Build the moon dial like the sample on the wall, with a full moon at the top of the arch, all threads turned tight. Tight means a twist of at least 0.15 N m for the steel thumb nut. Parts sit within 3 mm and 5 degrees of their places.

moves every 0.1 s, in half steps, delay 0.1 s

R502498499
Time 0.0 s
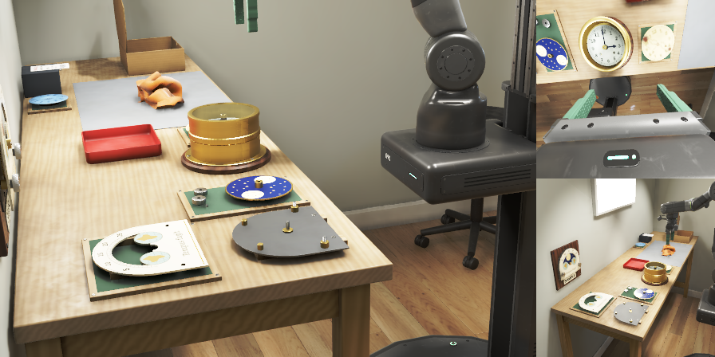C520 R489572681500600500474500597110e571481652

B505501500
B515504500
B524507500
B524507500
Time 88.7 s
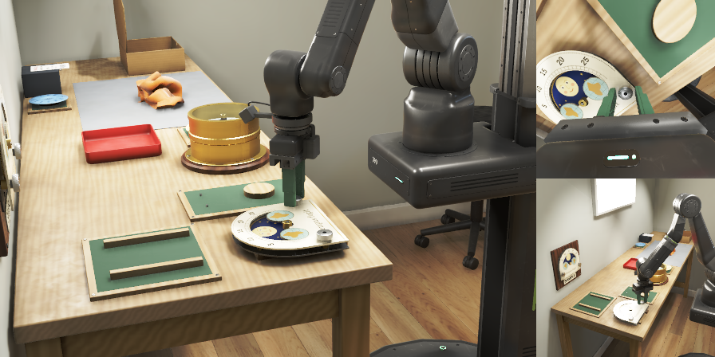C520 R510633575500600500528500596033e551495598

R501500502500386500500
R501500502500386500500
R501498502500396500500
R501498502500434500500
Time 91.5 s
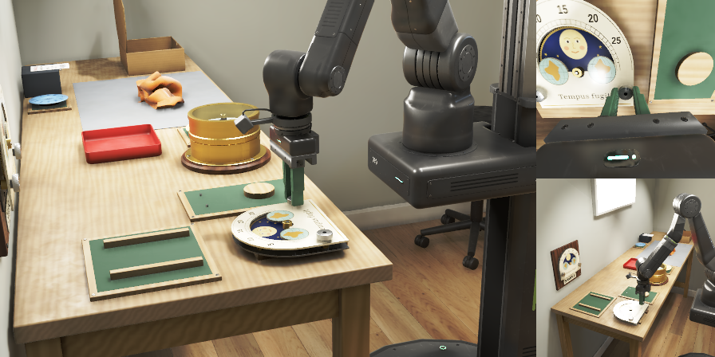C520 R510633575500600500468500595025e551495598

R503500501498512501517
hold
R501498502500502500500
hold
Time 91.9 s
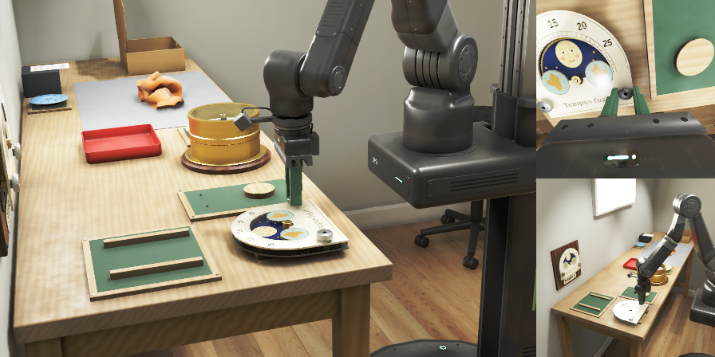C520 R510633575500600500484500599024e551495598

hold
hold
hold
hold
R504486499
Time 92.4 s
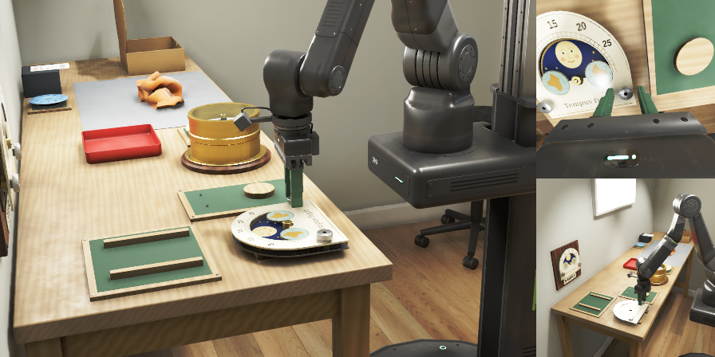C520 R510633575500600500484500599042e551495598

R505474492
R512474470
R517484444
R523490420
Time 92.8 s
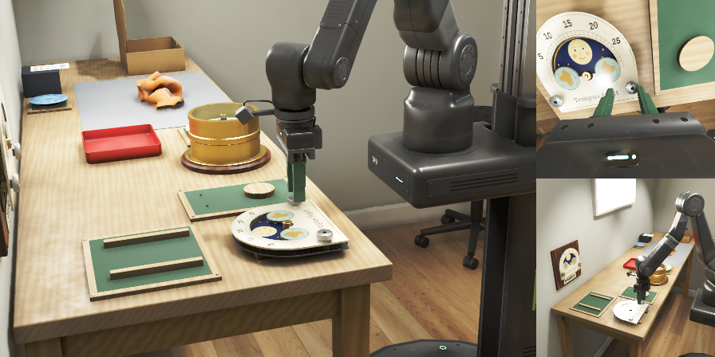C520 R512629570500600500484500599042e554493599

R525494405
R528496399
R529498403
R526498417
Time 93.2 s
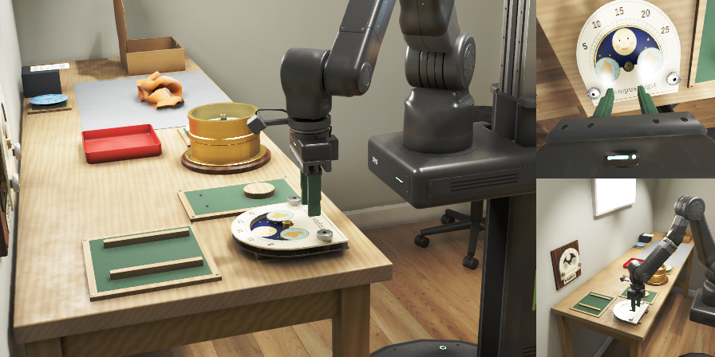C520 R517628550500600500484500599042e558496591

R520502435
R510512460
R505522479
R504522494
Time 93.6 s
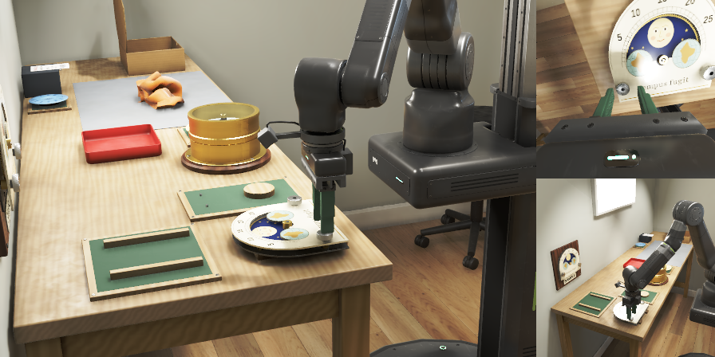C520 R521630537500600500484500599042e560500583

R504516499
R503508501
hold
hold
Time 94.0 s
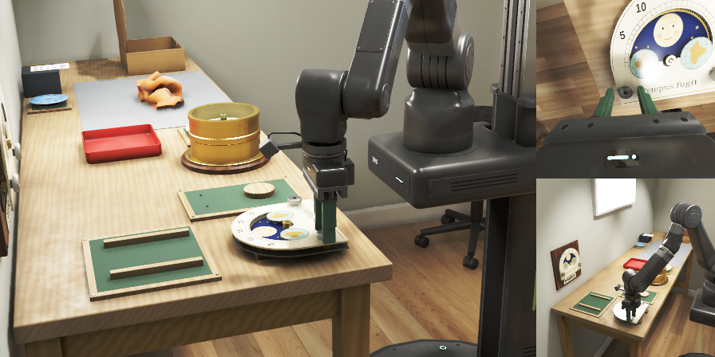C520 R521633536500600500484500599042e560502581

R501498502500500500460
R501498502500500500460
R501498502498500501460
hold
R500498504500500500500
R501500502500500500475
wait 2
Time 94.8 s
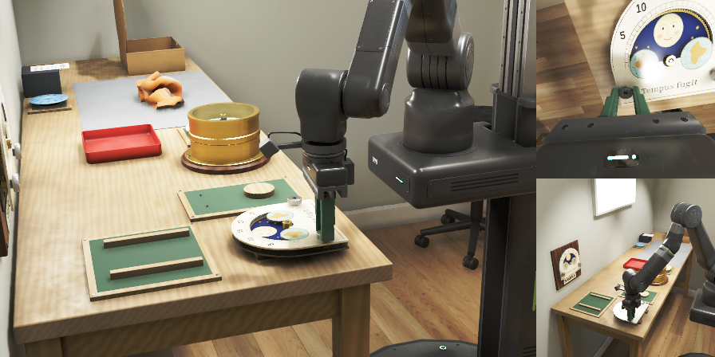C520 R521633536500600500484501599025e560502581

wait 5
R501500502500516500500
R501500502500532500500
R501500502500538500500
R501498502500488500500
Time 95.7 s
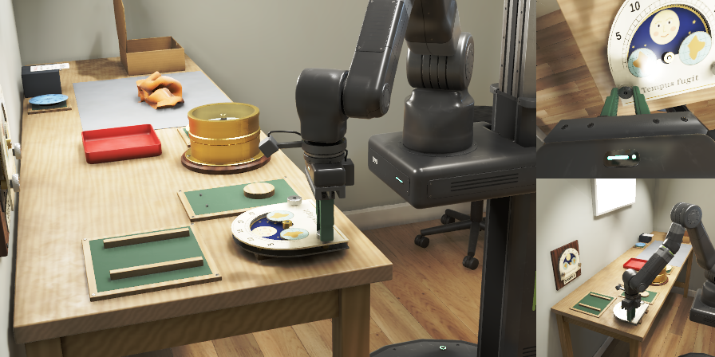C520 R521633536500600500495500600025e560502581

hold
hold
hold
hold
R501498502500520500500
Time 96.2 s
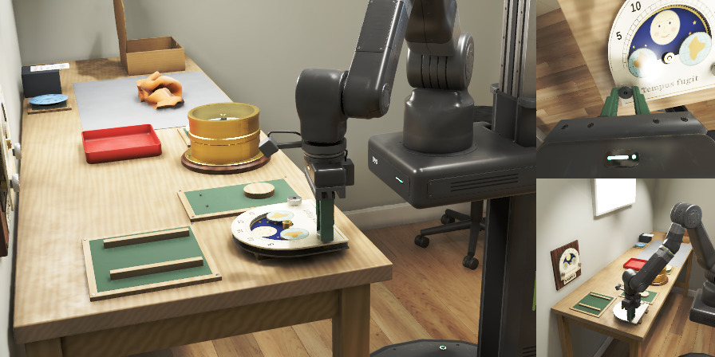C520 R521633536500600500490500600025e560502581

R501498502500544500500
R501498502498556501500
R501498502498558501500
R501498502500556500500
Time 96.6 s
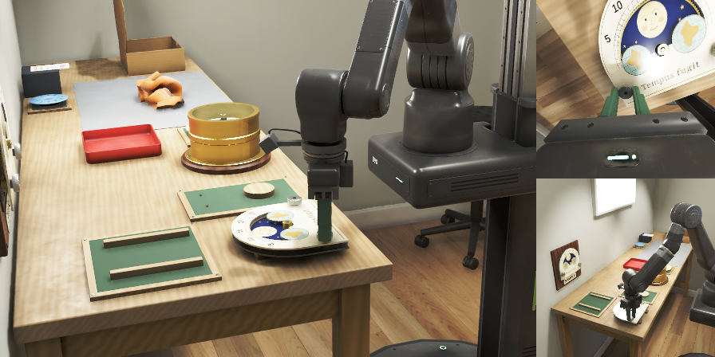C520 R521633536500600500515500599025e560502581

R501498502500554500500
R501498502500536500500
R501498502500514500517
hold
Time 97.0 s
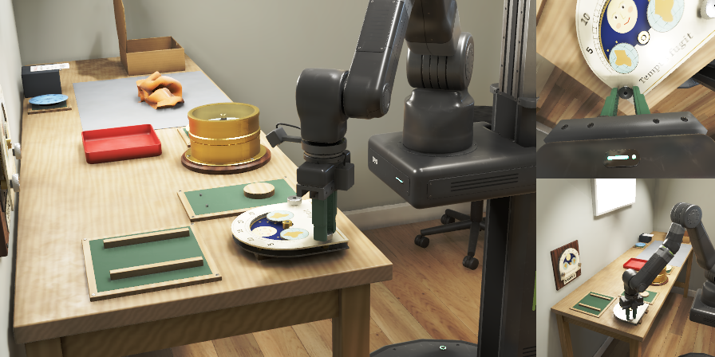C520 R521633536500600500546500589025e560502581

hold
hold
hold
hold
R501488504
